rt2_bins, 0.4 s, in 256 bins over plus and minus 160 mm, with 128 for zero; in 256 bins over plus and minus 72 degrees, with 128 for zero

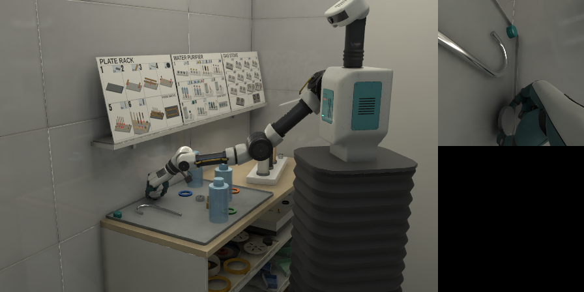R 654 -394 26, 17 -47 -87, 94 34 0, 30, tips 15 16 124, 15 77 126, 6 44 74, -10 40 66, -22 39 60. Base. Camera 648 1326 654, -15 -96 -24, -99 15 0

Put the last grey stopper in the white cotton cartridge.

0 128 128 128 128 128 128 222 129 128 128 129 125 127 128 128 125 128 128 126 129 128 126 128 128 128
